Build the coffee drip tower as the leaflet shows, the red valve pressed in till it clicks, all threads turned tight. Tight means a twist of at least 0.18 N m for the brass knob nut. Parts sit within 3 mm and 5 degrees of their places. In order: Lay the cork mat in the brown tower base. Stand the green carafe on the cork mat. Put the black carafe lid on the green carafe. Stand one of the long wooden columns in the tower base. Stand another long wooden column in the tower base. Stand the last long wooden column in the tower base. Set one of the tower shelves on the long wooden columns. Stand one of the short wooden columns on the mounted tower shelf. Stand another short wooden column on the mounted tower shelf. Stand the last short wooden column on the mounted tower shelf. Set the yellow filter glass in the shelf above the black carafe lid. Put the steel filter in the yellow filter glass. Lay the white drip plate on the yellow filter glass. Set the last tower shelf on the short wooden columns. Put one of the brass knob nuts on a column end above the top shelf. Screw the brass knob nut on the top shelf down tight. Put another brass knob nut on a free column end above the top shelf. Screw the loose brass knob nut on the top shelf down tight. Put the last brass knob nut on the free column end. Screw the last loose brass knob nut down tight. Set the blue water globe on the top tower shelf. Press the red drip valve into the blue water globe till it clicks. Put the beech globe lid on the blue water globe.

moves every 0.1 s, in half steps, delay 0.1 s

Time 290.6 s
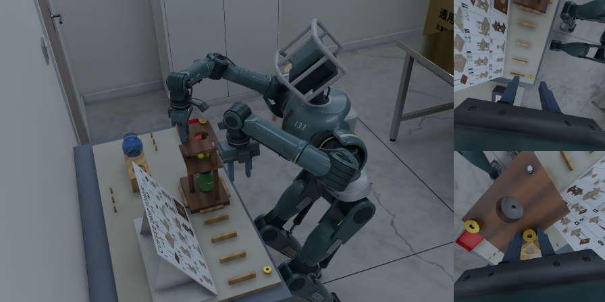C538 R452745581501600500492500400031e478711648 L499736516500600499595500532041e561705483

R500500500500410500488
R500500500500484500500
R501500501500562500500
R501500501500598500500
R500500500501606499493e510484501
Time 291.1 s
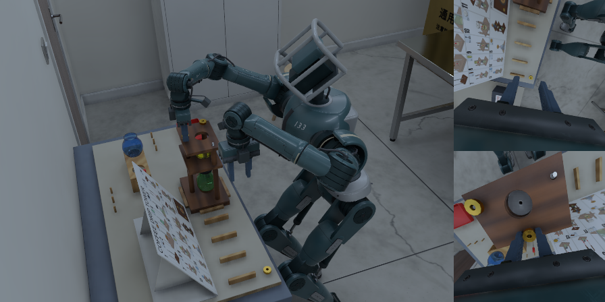C538 R452745581500600499508499400025e478711648 L499736516500600499595500532041e561705483

R499500501500608500500
R499500501500606500500
R499500501500604500500
R499500501500606500500e513480498
R499500501500604500500
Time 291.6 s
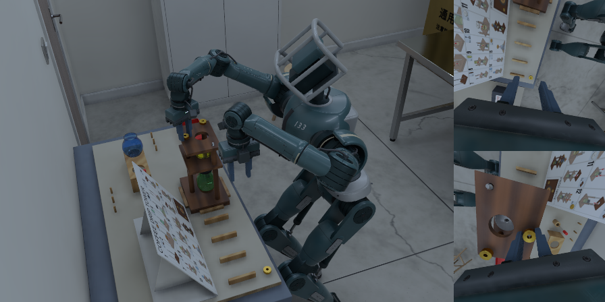C538 R452745581500600500420500439024e480707648 L499736516500600499595500532041e561705483

R499500501500604500500
R500500503501604499500
R500500503501606499500
R500500503500604500500
R500500503500604500500e514478497
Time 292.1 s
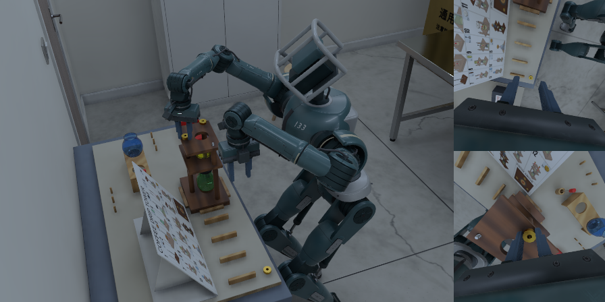C538 R452745581500600500406500533024e483703648 L499736516500600499595500532041e561705483

R500500503500606500500
R500500503500604500500
R501500501500604500500
R501500501500604500500
R501500501499606499500e518480492
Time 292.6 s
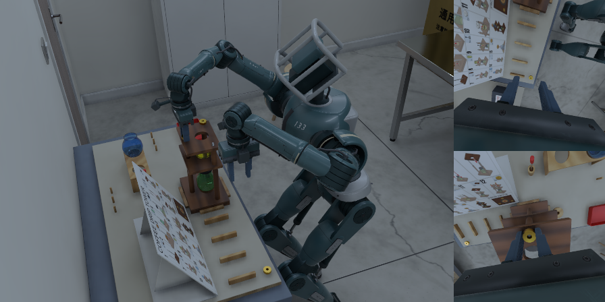C538 R452745581500600500476500597024e486698647 L499736516500600499595500532041e561705483

R501500501499606499500
R501500501500604500500
R500500500500602500500
R500500500500604500500
R500500500500606500500e507492496
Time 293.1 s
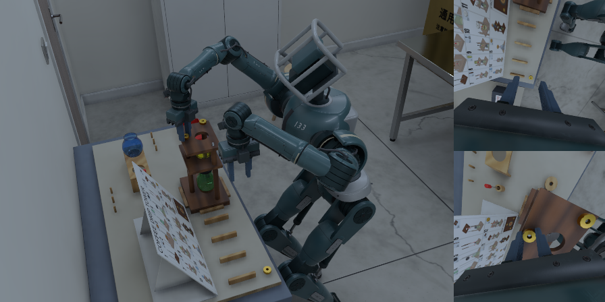C538 R452745581500600500568500574024e491694645 L499736516500600499595500532041e561705483

R500500500500604500500e499500501
R500500500500598500500
R500500500500560500500
R500500500500522500500
hold
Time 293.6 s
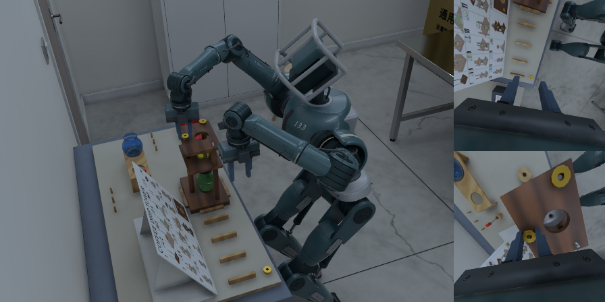C538 R452745581500600500600500506024e493692644 L499736516500600499595500532041e561705483

hold
R500500500500456500510
R500500500500412500507
R500500500500396500500
R500500500500396500500
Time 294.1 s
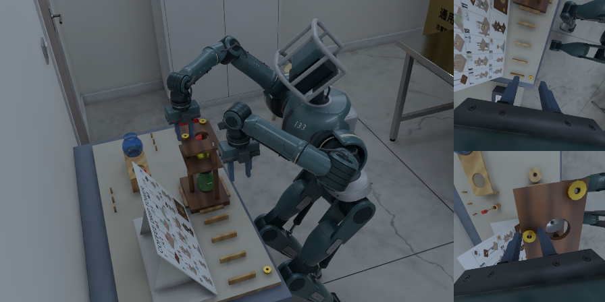C538 R452745581500600500589500546031e491694645 L499736516500600499595500532041e561705483

R500500500500396500500
R500500500500396500500
R500500500500394500500
R500500500500396500500
R500500500500396500500
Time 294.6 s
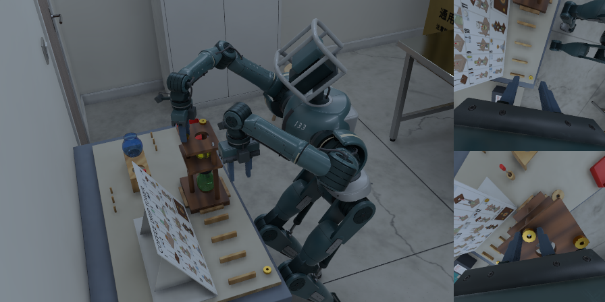C538 R452745581500600500510500600031e486699647 L499736516500600499595500532041e561705483

R500502500500396500500e490512502
R500502500500396500500
R500500500500396500500
R500500500500396500500
R500500500500396500500
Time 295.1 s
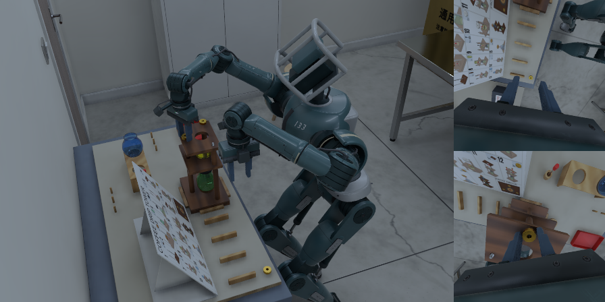C538 R452745581501600500429501570031e482704648 L499736516500600499595500532041e561705483

R500500500500394500500
R500500500500396500500e494510500
R500500500500396500500
R500500500500396500500
R500500500500396500500
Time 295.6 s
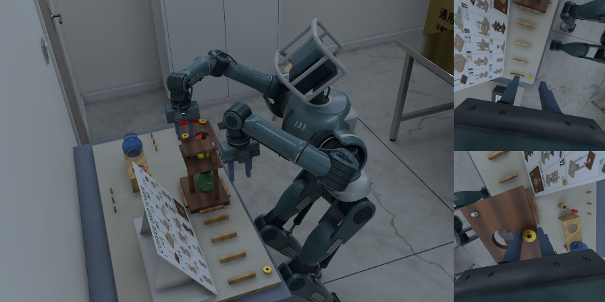C538 R452745581501600500405501470031e480707648 L499736516500600499595500532041e561705483

R500500500500396500500
R500500500500396500500
R500500500500396500500e496508499
R500500500500396500500e504494501
R500500500500394500500
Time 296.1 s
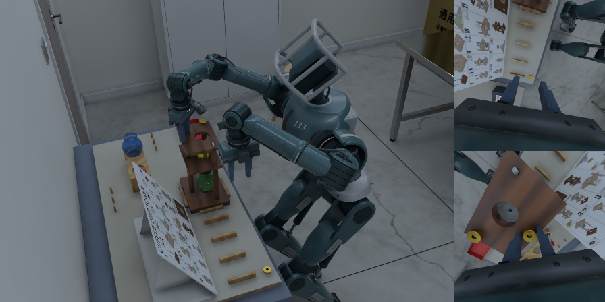C538 R452745581500600500473500404031e478711648 L499736516500600499595500532041e561705483

R500500500500396500500
R500502500500412500485e499500499
R500500500500484500500e511478503
R500498500500562500500
R500498500500598500500
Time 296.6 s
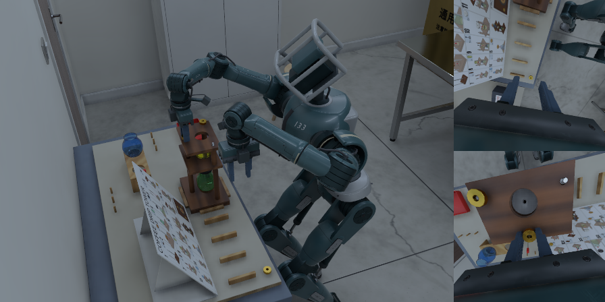C538 R452745581501600500526500403025e479710648 L499736516500600499595500532041e561705483

R500500500500602500500
R500500500500602500500e510480501
R499500501500602500500
R499500501500604500490
R500500500500604500500
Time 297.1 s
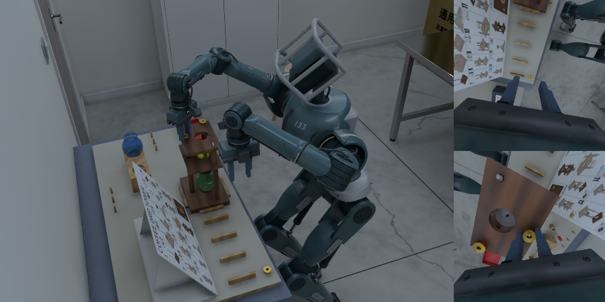C538 R452745581500600500435500424024e481705648 L499736516500600499595500532041e561705483

R500500500500604500500
R500500500500604500500e514480497
R500500500500602500500
R500500500500604500500
R500500500500602500500
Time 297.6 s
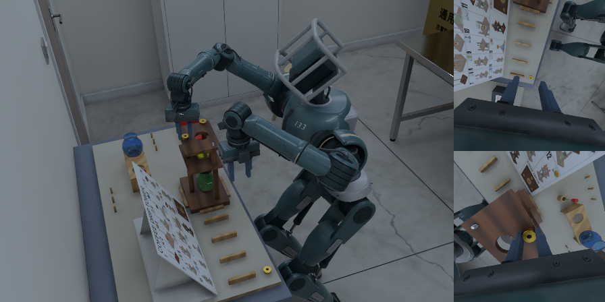C538 R452745581500600500400500503024e484701648 L499736516500600499595500532041e561705483

R500500500500604500500e517482494
R500500500500604500500
R500500500500602500500
R500498500500602500500
R500498500500604500500
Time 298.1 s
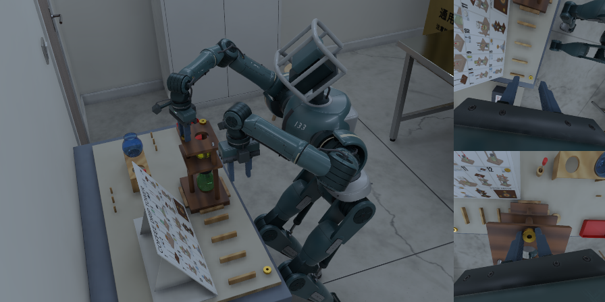C538 R452745581500600500454500589024e488697646 L499736516500600499595500532041e561705483

R500498500500602500500
R500498500500602500500
R500498500500604500500
R500498500500596500500
R500498500500560500500
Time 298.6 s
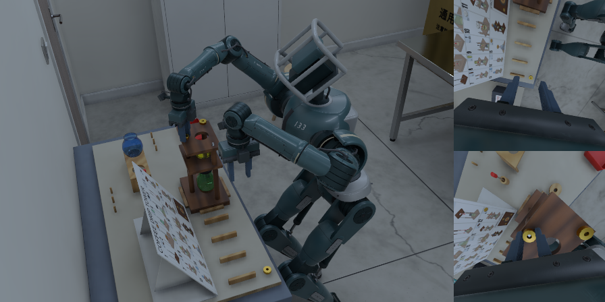C538 R452745581501600500539500592024e492693644 L499736516500600499595500532041e561705483

R499498501500522500500
hold
hold
R500498500500534500500e490508507
R500498500500564500500
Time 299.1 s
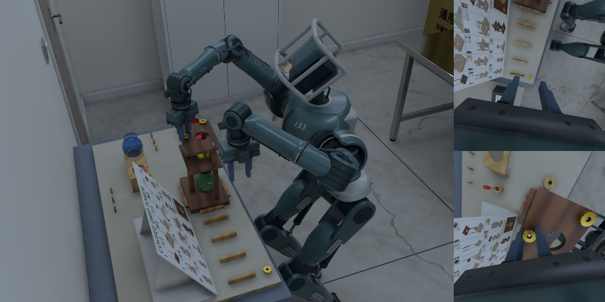C538 R452745581501600500565500576024e493692644 L499736516500600499595500532041e561705483

R500498500500548500500
hold
hold
R500498500500534500500e494506506
R500498500500564500500
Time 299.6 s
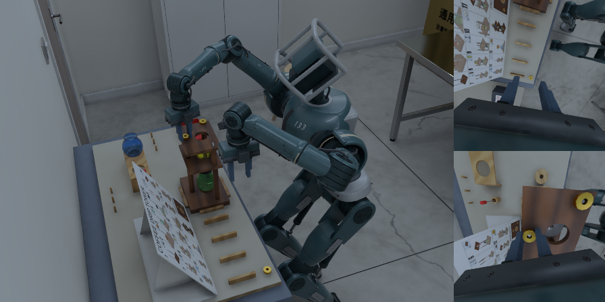C538 R452745581501600500584499555024e492692644 L499736516500600499595500532041e561705483

R499498501500548500500
hold
hold
hold
R500498500500528500500
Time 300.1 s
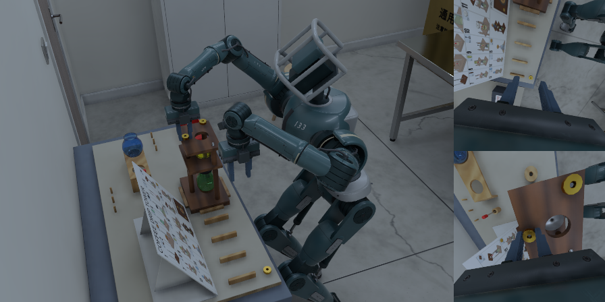C538 R452745581501600500596499527024e492692644 L499736516500600499595500532041e561705483

R500498500500550500500
R500498500500538500500
hold
hold
R500498500500502500514
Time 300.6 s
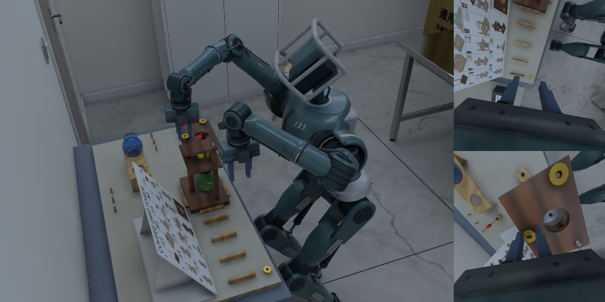C538 R452745581501600500600499503024e493691644 L499736516500600499595500532041e561705483

hold
R500498500500502500500
hold
R500498500
R501484501 L500508497500496500500
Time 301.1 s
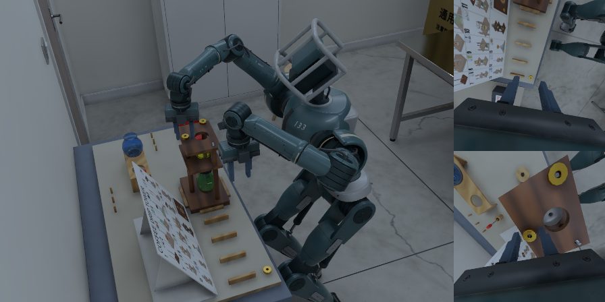C538 R452745581501600500600499502038e494691643 L499736516500600499595500532041e561705483

R500468503500498500534 L500522494500492500500
R493468513501490501500 L501552487500486500500e511516486
R485478524503480500500 L504580482500478500500e518526478
R477490539503470500500 L509594476500472500500e523538473
R469500547504466501500 L516600471500468500500e529546470
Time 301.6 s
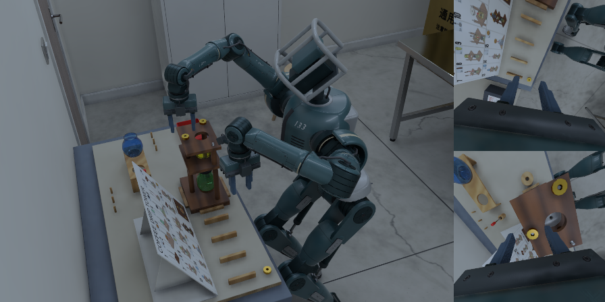C538 R449739585500600501599500513066e494691644 L499750513501600498589500545041e563709480

R466504548506464500500 L522598468501468501500e533548471
R464506543504464501500 L526596464501468501500e537550472
R463508539506464503500 L529592458500466500500e540550475
R463510536506462503500 L533592454499466501500e547554476
R461512532503464503500 L538586448499468501500e552556480
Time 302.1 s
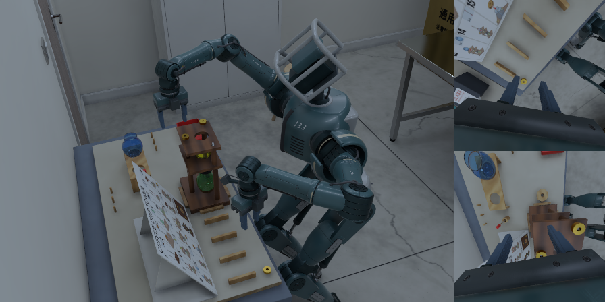C538 R441740596498600505590500543072e490694650 L505774504501600499573500568041e572722473

R461512529503464503500 L541582445500468500500e555564483
R461512529504464504500 L542578444500470500500e562566487
R463514528504464504500 L540574447500474500500
R464516526504464504500 L529562464500482500500
R463518528503462503500 L514548483500490500500
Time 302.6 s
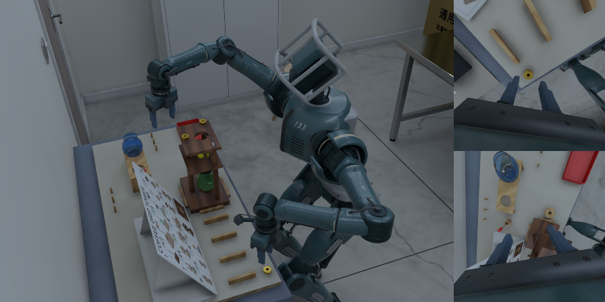C538 R430743604494600507570500571072e486698654 L516797490501600499551500586041e588739469

R464518526502464504500 L504526493
R464518526502464504500 L501508499500498500500
R465518525503464506500
R465520525503464506500
R465520525502462504500
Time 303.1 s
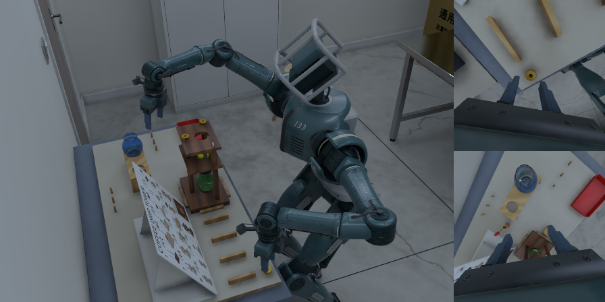C538 R419749612487599506538500592072e483702658 L518803488501600500546500589041e590741469

R465520525502464504500
R464520526500464506500
R465522525500464506500
R465524525500464506500
R465522525500464506500
